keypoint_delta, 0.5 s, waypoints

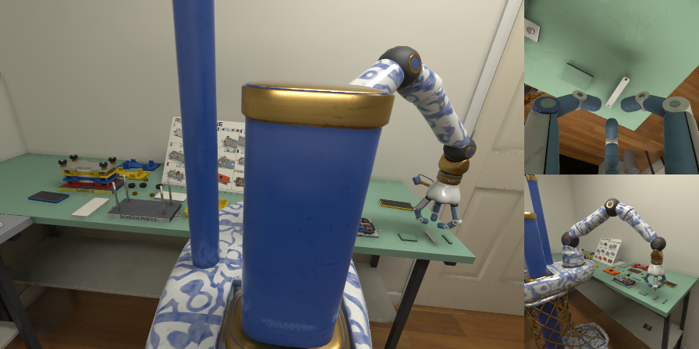R 567 446 694, 0 100 -2, 100 0 -8, 29, tips 0 -24 132, 19 11 132, -19 11 132. Base. Camera 504, 2 40 92, 100 -5 0

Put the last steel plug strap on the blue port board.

R525533494497499502506499501t500500500i501500501m499500501 B500500500
